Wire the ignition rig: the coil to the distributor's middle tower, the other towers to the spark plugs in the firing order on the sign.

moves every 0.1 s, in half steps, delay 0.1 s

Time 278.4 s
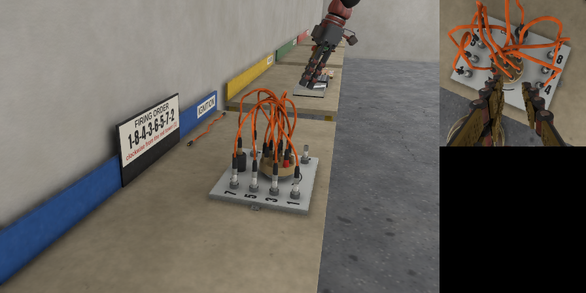C522 R573559545466594495491502600027e667446486

R478460492500554480500
R467480488499548484500
R457482490499538486500
R458486494498528488500
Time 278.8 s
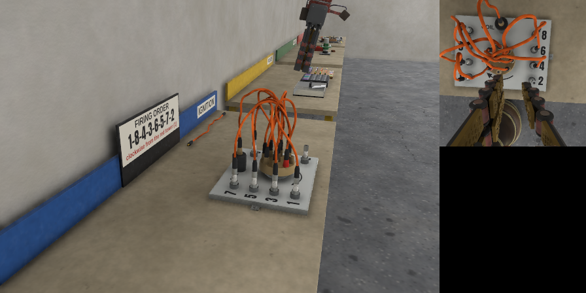C522 R568549545483598504526501597027e660444485

R466490494496520491500
R483492497
hold
hold
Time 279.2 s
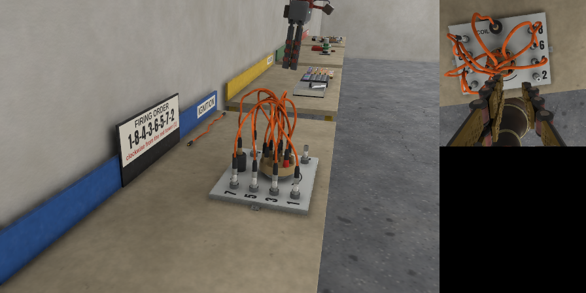C522 R560547545491600504540500592027e651447487

hold
hold
hold
R500498498
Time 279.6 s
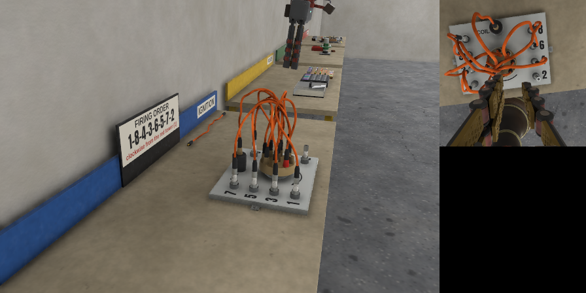C522 R561547544491599504540500592027e652447487

R499498496
hold
hold
hold
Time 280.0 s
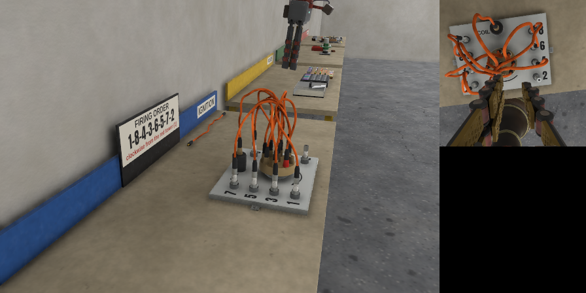C522 R560547544491599504540500592027e651447487

B501499500
R502496500 B505495500
R502496500 B512488500
B518482500
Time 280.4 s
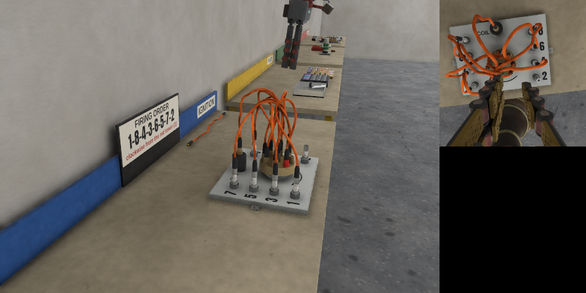C522 R560547545490599504540500592027e650447488

B523477500
B528472500
B533468500
B536465500
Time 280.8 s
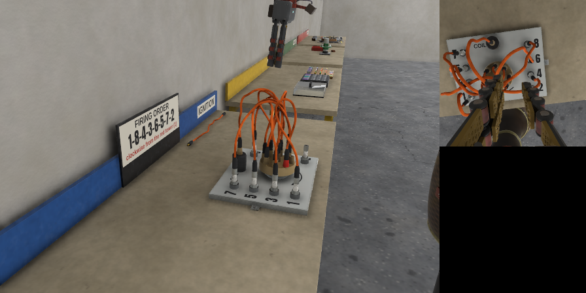C522 R548547556491599504540500592027e640447497

B537463501
B537463501
B537463500
B536464500
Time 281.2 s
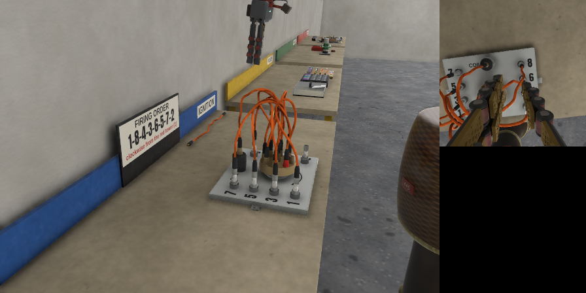C522 R532547571491599504540500592027e625447511

B534467500
B530470500
B526475500
B520480500
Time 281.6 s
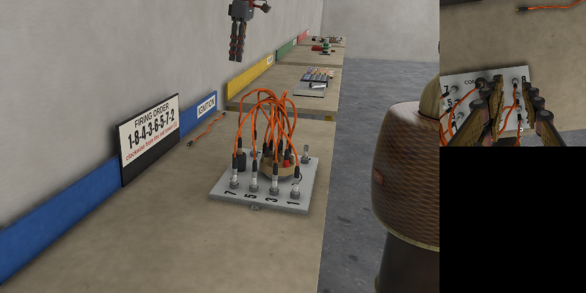C522 R518547583491599504540500592027e611447525

B514486500
B508492500
hold
hold
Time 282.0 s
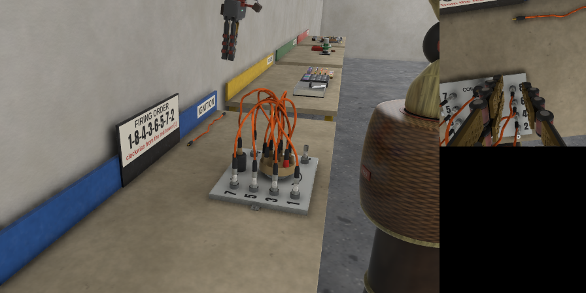C522 R513547588491599504540500592027e605446531

hold
hold
hold
hold
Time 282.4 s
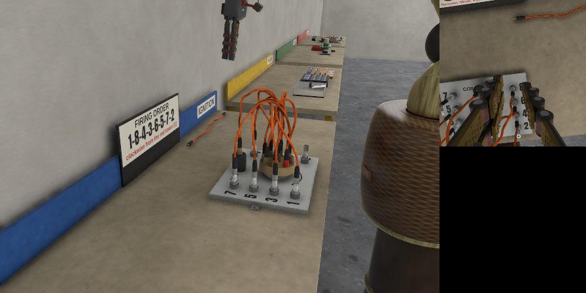C522 R514547588491599504540500592027e604447531

hold
hold
R495514503500510500500
R480536510498524498500
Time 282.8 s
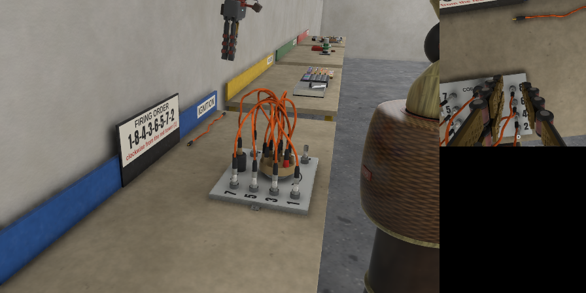C522 R513547588491599504540500592027e604447531

R465562521497536495500
R456578527497546495500
R453592532495554495500
R452596534495558495500
